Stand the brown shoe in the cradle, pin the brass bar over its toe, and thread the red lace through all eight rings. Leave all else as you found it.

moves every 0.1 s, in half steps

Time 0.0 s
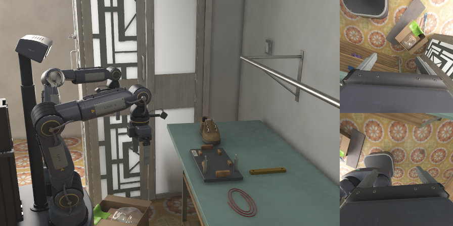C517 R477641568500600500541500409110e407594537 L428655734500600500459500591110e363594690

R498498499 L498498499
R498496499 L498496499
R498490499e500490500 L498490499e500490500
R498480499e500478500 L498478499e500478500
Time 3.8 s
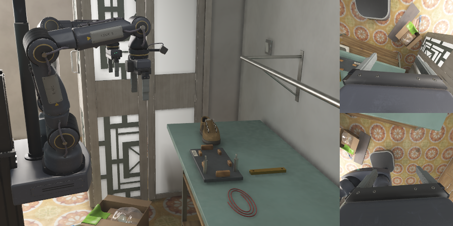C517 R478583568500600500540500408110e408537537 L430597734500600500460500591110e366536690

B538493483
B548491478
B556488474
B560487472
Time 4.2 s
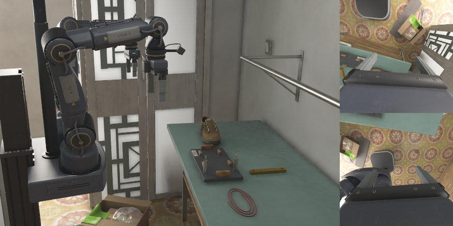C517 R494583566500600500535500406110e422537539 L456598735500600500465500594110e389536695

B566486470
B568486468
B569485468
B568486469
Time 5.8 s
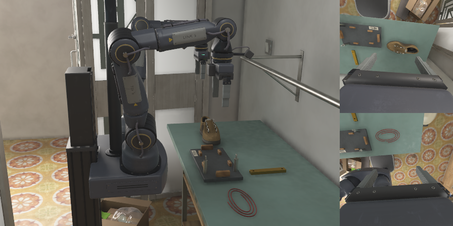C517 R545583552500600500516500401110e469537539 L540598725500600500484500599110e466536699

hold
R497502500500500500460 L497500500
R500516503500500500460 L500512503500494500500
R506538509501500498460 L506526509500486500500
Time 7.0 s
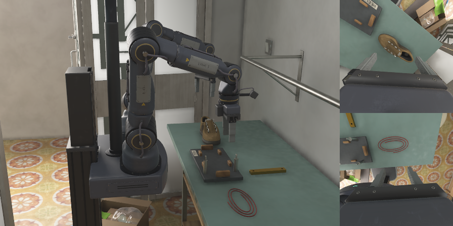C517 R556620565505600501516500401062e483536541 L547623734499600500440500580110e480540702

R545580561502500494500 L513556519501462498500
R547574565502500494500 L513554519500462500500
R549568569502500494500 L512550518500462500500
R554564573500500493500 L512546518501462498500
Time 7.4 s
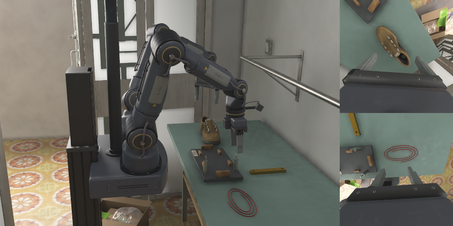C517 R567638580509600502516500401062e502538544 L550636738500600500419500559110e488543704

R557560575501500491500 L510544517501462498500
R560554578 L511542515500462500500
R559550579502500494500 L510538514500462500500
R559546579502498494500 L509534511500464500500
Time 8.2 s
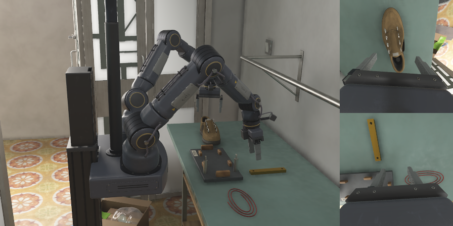C517 R593658613518598503517500401062e534553567 L555651744500600500400500508110e500550706

R562544581503500492500 L506522509500464500500
R560548578503500492500 L504516508501466498500
R558554571501498491500 L502512504500474500500
R552556564501498491500 L502506501500482500500
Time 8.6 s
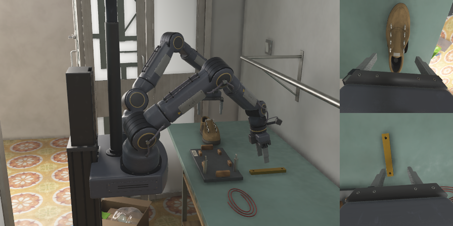C517 R605669629522597504518500402062e544565581 L556655746500600500401500487110e504552706

R539548548500500493500 L500502500500490500500
R527534531502500494500
R514518515
hold
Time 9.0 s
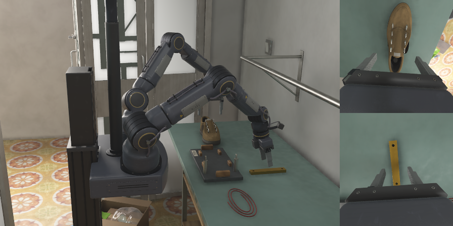C517 R610676635525597504518500402062e548573588 L556655746500600500401500484110e504553706

hold
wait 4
R497498498 L498498496
R496496495 L496496495
hold
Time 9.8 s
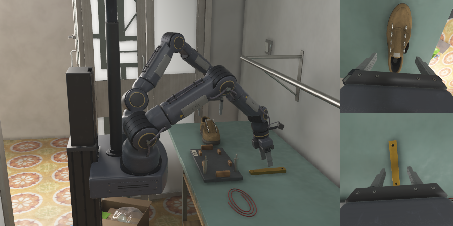C517 R610676635525597505518500402062e548573588 L556655746500600500401500484110e504553706

hold
R498500499
hold
L497504500
L494516505
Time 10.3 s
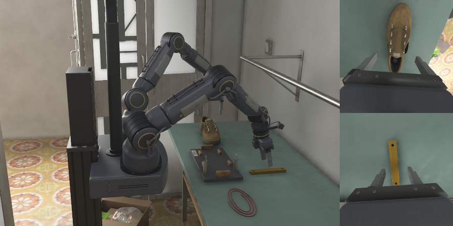C517 R610676635525597505518500402062e548573588 L556655746500600500401500484110e504553706

L491534506
L492550504500502500500
R499508502 L496560502
R499524504 L498564499
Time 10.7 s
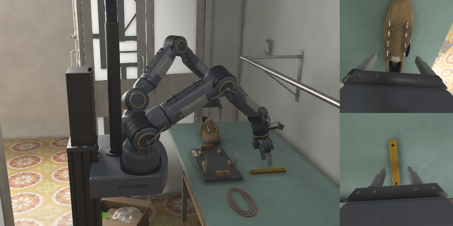C517 R610677635525597505518500402062e548573588 L555667747500600500401500485110e508557708

R501536506 L498558499
R502538504 L498550499
R504536501 L498538499
R507532500 L498528496
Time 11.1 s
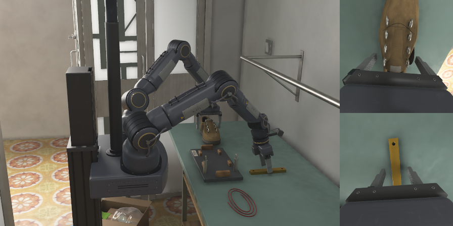C517 R611685636525597505518500402062e550579591 L555677747500600500401500485110e512562711

R506526499 L498520496
hold
L498500499
hold
R498498499500500500491 L498498499501500498491
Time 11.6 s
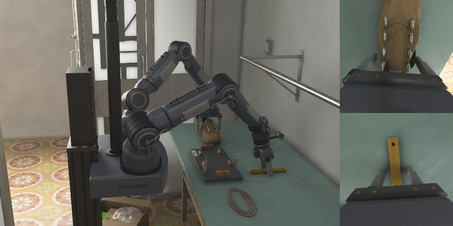C517 R612687636525597505518500402062e552581592 L555679747500600500401500485110e513564711

L498498499
hold
R498498499500500500491 L498496499500500500491
L500496497500500500491
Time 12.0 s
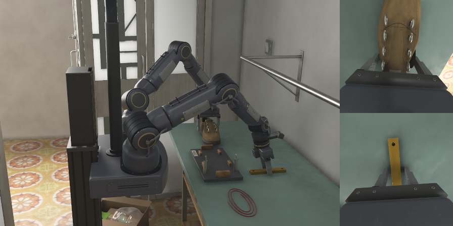C517 R612687636525597504518500402045e552581592 L555679747500600500401500485096e513563711

R498498499500500500491 L500498497500500500491
L500498497500500500491
R500498497500500500491 L498498499500500500491
hold
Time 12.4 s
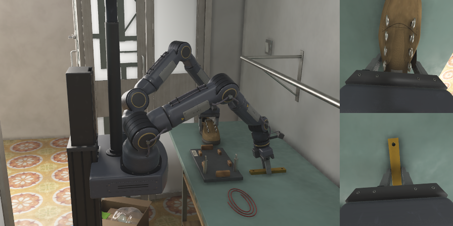C517 R612687636525597504518500402029e552581592 L555679747500600500401500485079e513563711

R498498496501500498491 L497498498500500500491
hold
hold
L498498499500500500491
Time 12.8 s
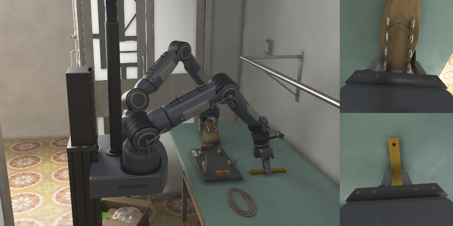C517 R612687636526597505518500402026e551581592 L555679747500600500401500485075e513563712

R498500499500500500491
hold
hold
R498482499 L498480499500500500491
R498460499 L498456499
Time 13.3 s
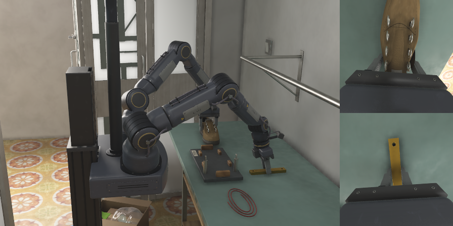C517 R612687636525597504518500402026e551581592 L555678747500600500401500485072e512563711

R500424500e490466480 L499426494
R497400498 L497406490
R491396491501502498500 L497414476
R480406486 L496434458
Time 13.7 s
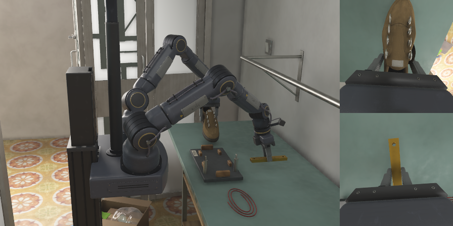C517 R611670636526597505517500402026e547571587 L555662745500600500401500485072e506554707

R461428475500502500500 L494462429
R442446464 L493478407
R422466451 L494490392
R412480444 L492494388
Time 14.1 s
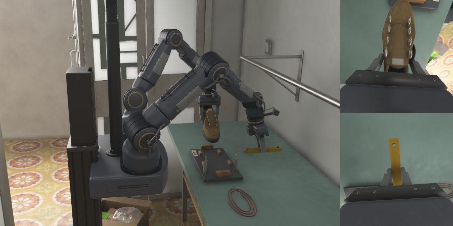C517 R601659629526597504516500401026e539558580 L554657729500600500401501485072e501547699

R404488441 L489496384
R404492441 L491504365
R408498439500502500500 L490520350
R408502436 L490522345493504503491
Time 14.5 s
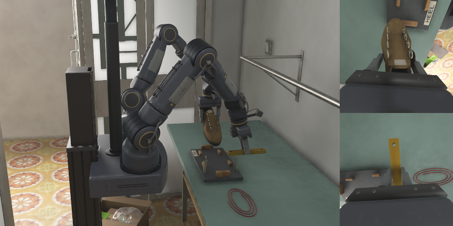C517 R581657619526596504516500401026e528547573 L554654710504600504402505482077e497541690

R407502441e453468466 L475522349
R411500446e456472469 L462526357488508516491
R429500459e462480480 L463528363488506521491
R451500472e474488489 L470534370490506525491
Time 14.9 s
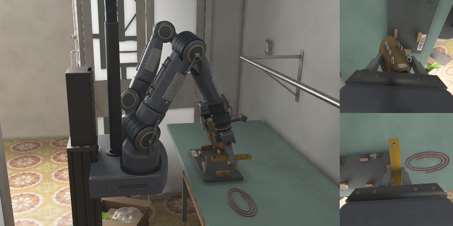C517 R564659607526596504516500401026e518541567 L554654684512599504402512483082e495538679

R476500485e489496492 L482540374490506525500
Re496500495 L494538388489504522491
R500496500 L508516417
L500506456495502507491
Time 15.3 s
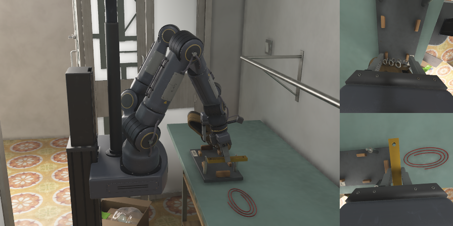C517 R561659605526597504515500401026e516540566 L553660662502600501401502484072e502541668

hold
L498500499
L500498500499500502491
hold
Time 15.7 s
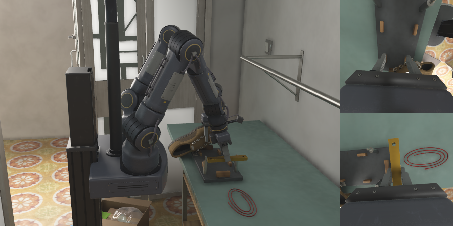C517 R561659606526597504516500401026e516540566 L553660660501600500401501485054e503541668

L497500500500500500491
hold
L497498500500500500491
hold
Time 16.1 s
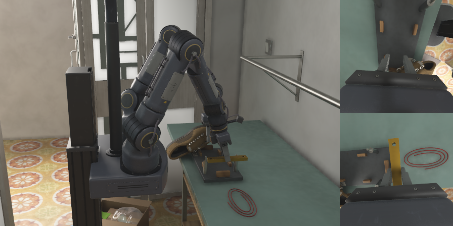C517 R561659606526597504516500401026e516540566 L553660660500600500401501485039e503541668

L500498500498500499491
hold
L497498500500500500491
hold
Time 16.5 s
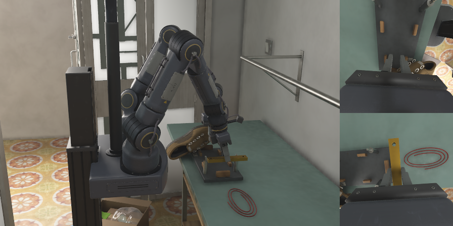C517 R561659606526597504516500401026e516540566 L553660660501600500401500485018e503541668

L498498499500500500492
hold
L497500500500500500496
L497500500
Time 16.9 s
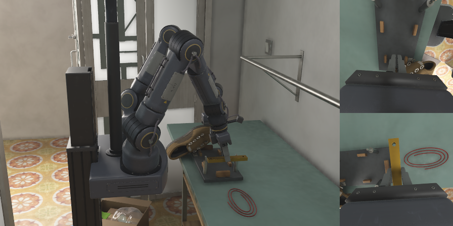C517 R561659606526597504516500401026e516540566 L553660660500600500401500485003e503541668

L497500500500500500497
L496494499500504500500
L491488499500512500500
L482476497501520498500
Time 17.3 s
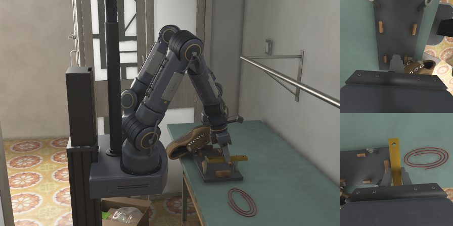C517 R561659606526597504516500401026e516540566 L552659660500600500401500488000e502541669

L477468498501528498500
L472462497500536500500
L470462498502540501500
L468466499502540501500
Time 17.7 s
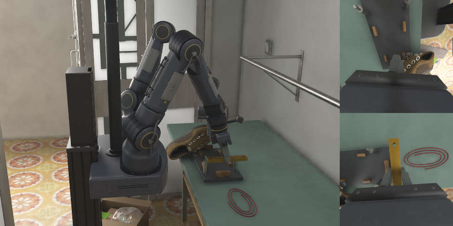C517 R561659606526597504516500401026e516540566 L548652660501600500401501512000e494537673

L466472503502538501540
L464478509500538500540
L460482511500538500540
L460490515500538500540
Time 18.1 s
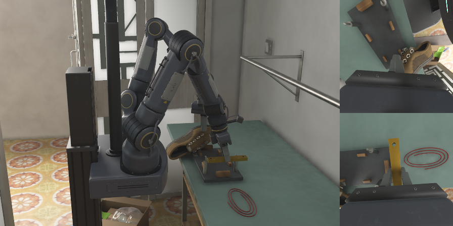C517 R561659606526597504516500401026e516540566 L541648661501600501408501538002e486535679

L458494517502538501540
L456500520502538501540
L455502522503540500540
L456504523501538498540
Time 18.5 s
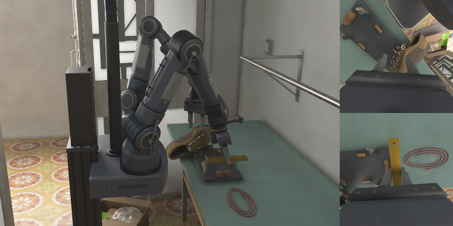C517 R561659606526597504516500401026e516540566 L533647664501600501419500559052e479534685

L456502523500538500540
L455504525502538501536
L455506525502540501500
L460510525502540501500
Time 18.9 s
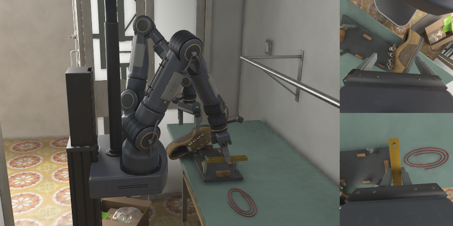C517 R561659606526597504516500401026e516540566 L524648670501600502441499581110e472534690

L463512525500538500500
L467516526500538500500
L470522525502538501500
L474526526503538500500
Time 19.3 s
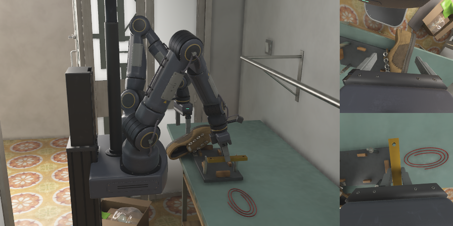C517 R561659606526597504516500401026e516540566 L517652675502600501466499594110e468534693

L476528527503536500500
L481524523500530500500
L488518516500522500500
L493510510500514500500
